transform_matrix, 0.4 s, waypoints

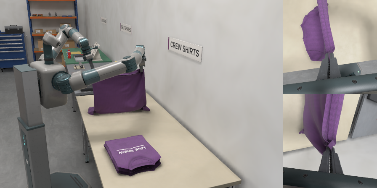R 811 -97 1194, 42 44 -79, 28 77 57, 4. L 434 44 1198, 28 -10 -96, -34 -94 0, 3. Base. Camera -569 -1838 1750, 59 74 -33, 79 -62 1
right matrix: -0.864 0.282 0.417 0.811 0.463 0.768 0.442 -0.097 -0.196 0.575 -0.795 1.194; gripper: 0.004
left matrix: 0.897 -0.344 0.278 0.434 -0.329 -0.939 -0.099 0.044 0.295 -0.002 -0.956 1.198; gripper: 0.003
base: 0.000 0.000 0.000

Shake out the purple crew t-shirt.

right matrix: -0.870 0.269 0.413 0.819 0.451 0.772 0.447 -0.024 -0.198 0.575 -0.793 1.194; gripper: 0.005
left matrix: 0.904 -0.327 0.277 0.431 -0.313 -0.945 -0.094 0.085 0.292 -0.002 -0.956 1.198; gripper: 0.005
base: -0.003 -0.003 -0.064
